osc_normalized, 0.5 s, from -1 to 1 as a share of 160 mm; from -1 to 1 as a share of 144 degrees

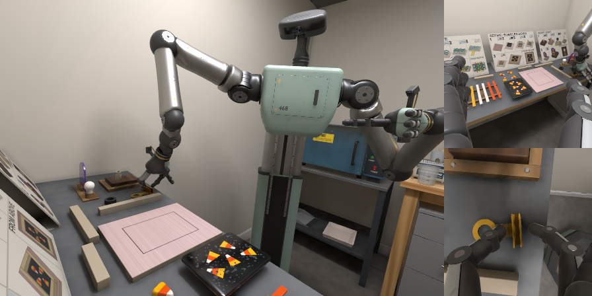R 267 -554 31, -20 -43 -88, -90 43 -1, 27, tips 0 -24 145, 23 103 129, 0 21 146, -23 101 131. L 425 137 346, 47 -88 -7, -88 -47 -5, 126, tips 0 76 145, 23 -74 147, 0 -74 147, -23 -74 147. Base. Camera 1000 -162 338, -98 -14 -17, -16 98 8

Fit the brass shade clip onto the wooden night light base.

[0.003, 0.002, -0.048, 0.000, 0.000, 0.000, 0.60, 0.000, 0.012, 0.000, 0.000, 0.000, 0.000, 0.000, -0.015, 0.000, 0.000, 0.000, 0.000, 0.000, 0.000, 0.000, 0.000, 0.000, 0.000, -1.00, 0.000, 0.000, 0.000, 0.000, 0.000, 0.000, 0.000, 0.000, 0.000, 0.000, 0.000, 0.000, 0.000, 0.000, 0.000]
